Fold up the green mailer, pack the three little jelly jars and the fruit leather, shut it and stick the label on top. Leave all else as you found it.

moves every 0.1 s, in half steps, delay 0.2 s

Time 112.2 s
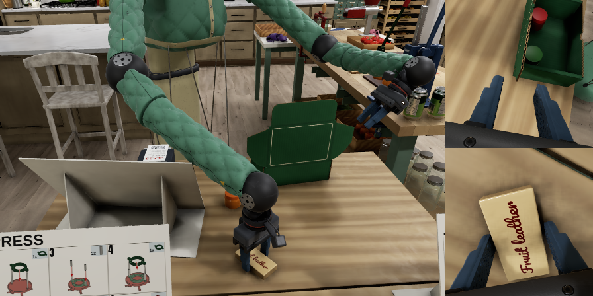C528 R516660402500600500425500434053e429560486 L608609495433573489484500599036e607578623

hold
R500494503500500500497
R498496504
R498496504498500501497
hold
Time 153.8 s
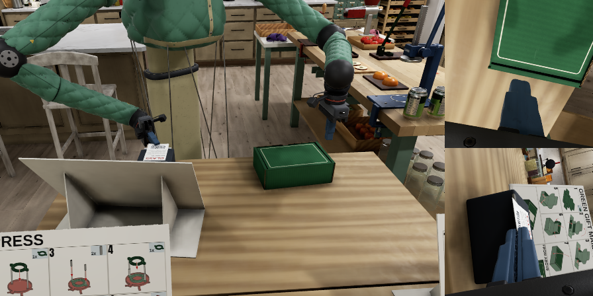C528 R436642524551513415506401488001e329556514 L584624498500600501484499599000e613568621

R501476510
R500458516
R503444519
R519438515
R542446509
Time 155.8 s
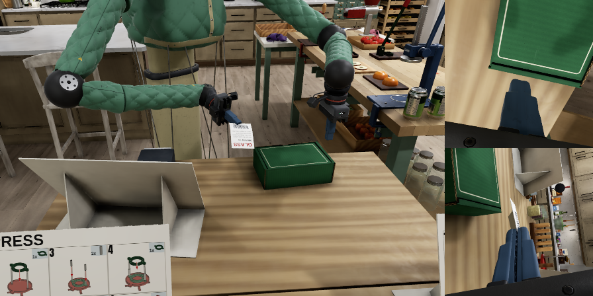C528 R517620517556521420513402483000e384577498 L584624498500600501484499599000e613568621

R614516485507494505500e595508494
R594516487507494505500
R572512491505494503500
R536504495
R510500499
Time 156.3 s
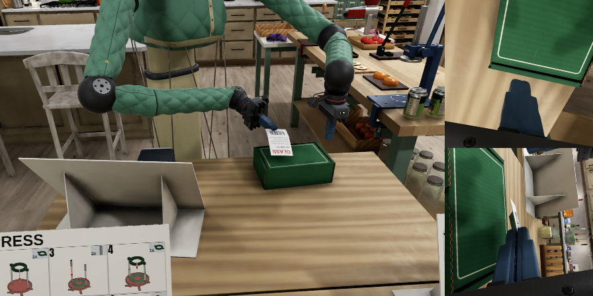C528 R546624512560528425518404478000e405580497 L584624498500600501484499599000e613568621

R498498501501500502500
R497498503
hold
hold
hold
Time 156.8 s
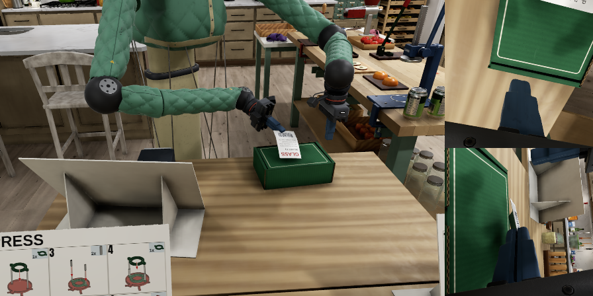C528 R549624512560530426519404477000e406580497 L584624498500600501484499599000e613568621

R498504501 L480496499
R498512501 L457496493
R498524501500502500500 L429500488
R500532500e514512507 L410504485500502500500
R500536500499502498500e515514508 L396512482
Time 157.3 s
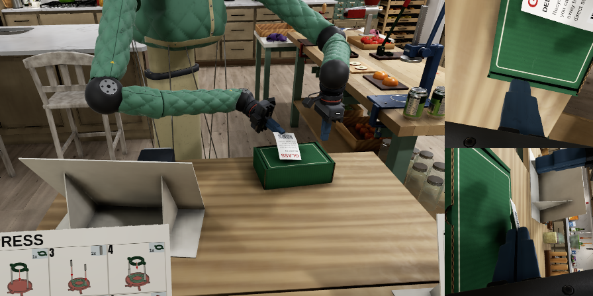C528 R549627512560530426519405477000e406581498 L577624496500600500484500599000e610569618

R498532501e511512509 L401520483
R498528504500502500500 L420534487
R498520504 L448546495
R500512506 L473550500
R501506504 L484544500
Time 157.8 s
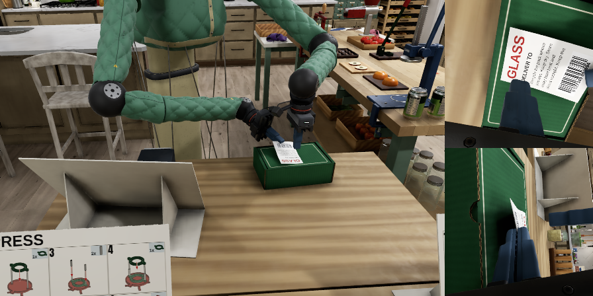C528 R549636512559529425518404477000e408585501 L555632492500600501485499599000e600575610

L491534502498502501500
L497526503
L501518502
L500512503
hold
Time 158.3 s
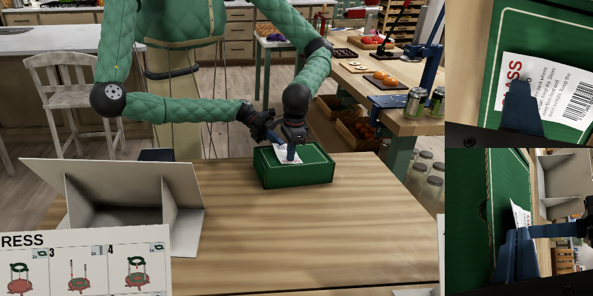C528 R549637512559529425518404477000e408585501 L552640492499600500486500599000e597579610

L500512503
hold
R500496503500500503510
R500494503500500503509
R498492507500500503512
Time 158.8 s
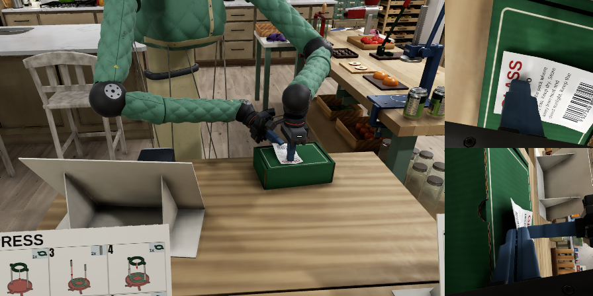C528 R549637512559529425517404477000e408585501 L552640492499600500486500599000e597579610

R491490514
R483488520
R474482528
R465476533500500500515e483496496
R450466528e468488491 L500506503
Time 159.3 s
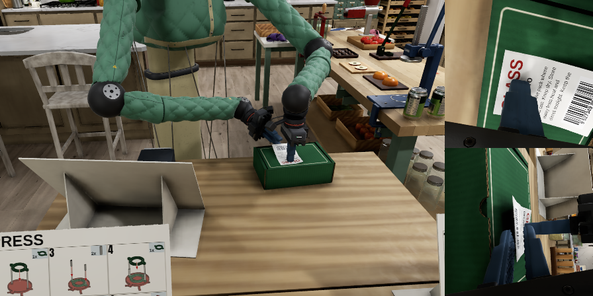C528 R545635515559530425518405476012e405585501 L552641492500600500486500599000e597579610

R438456520499500498527e453478488 L500500506500500500510
R419442510e432466485 L497484518500500500507
R412434502498500501532e420458482 L496470535500500500532
R415436500e423456482 L493468556
R429442501e434458486 L491478566e526500539
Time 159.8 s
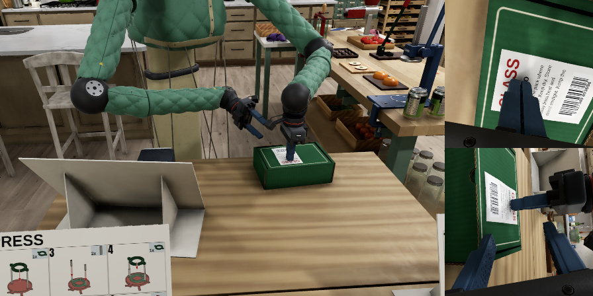C528 R528623519559530425518405476075e390579498 L552639495500600500486500599005e599579613

R448456501499500498500e450468491 L493500556
R467472499e468478494 L496518532
R483486499 L499528514
L501522504
L500514503
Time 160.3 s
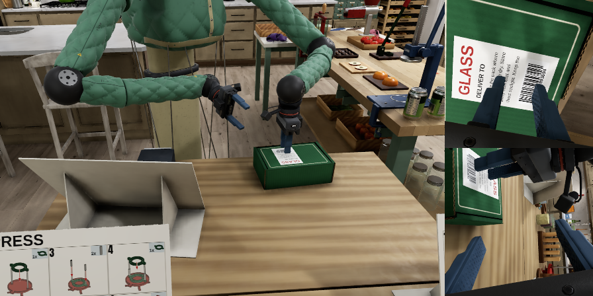C528 R515614519559529425518404477080e378572496 L551640506500600500486500599032e603581621

L500508503
hold
R500498503
hold
hold
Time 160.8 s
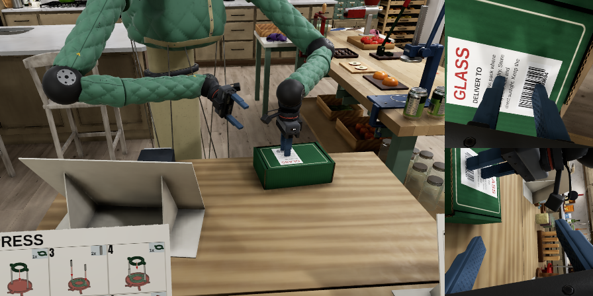C528 R515613519559529425518404477080e378572496 L551641505500600500486500599032e603581621

L501484504
L508462506501500502509
L528436510
L550424520500500500522
L572424530
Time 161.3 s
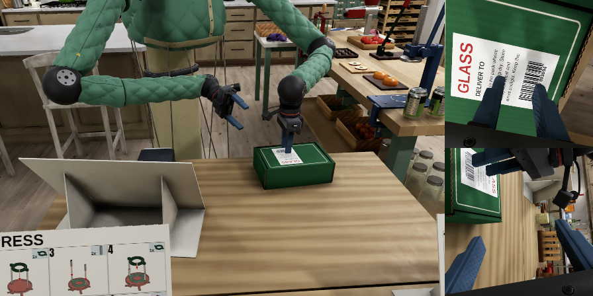C528 R515614518559529425518404477080e378572496 L553635506499600500486500599035e605579622

L587434536500500500514
L595440536
L597444535502500499512
L583450531
L566458524
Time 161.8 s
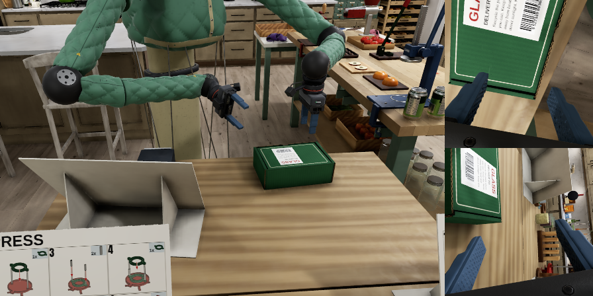C528 R515614519559529425518404477080e378572496 L575618514500600500486500599080e618569633

L550468520
L534478515
L516488510
hold
hold
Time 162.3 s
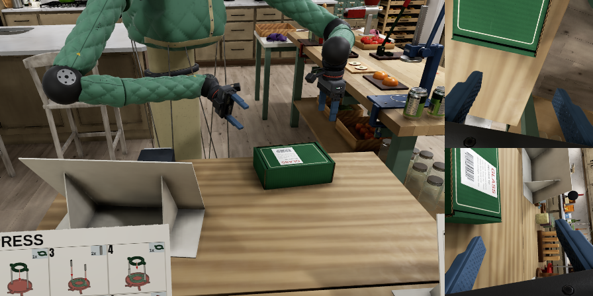C528 R515614519559529425518404477080e378572496 L587611518500600500486500599080e623564639

hold
hold
hold
hold
L498498501
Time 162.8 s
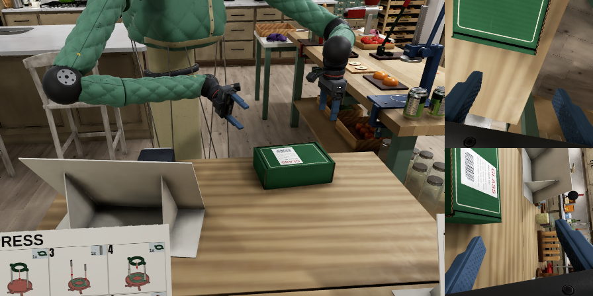C528 R515614519559529425518404477080e378572496 L587611518500600501486500599080e623564639

hold
hold
hold
hold
hold
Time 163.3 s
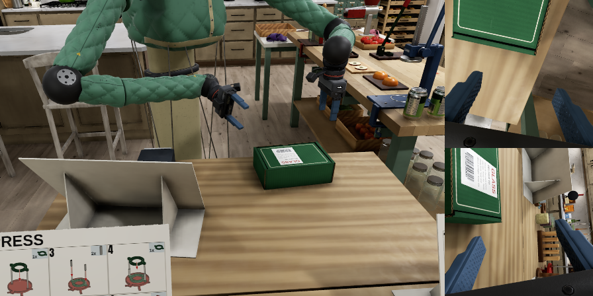C528 R515614519559529425518404477080e378572496 L587611518500600500486500599080e623564639

done
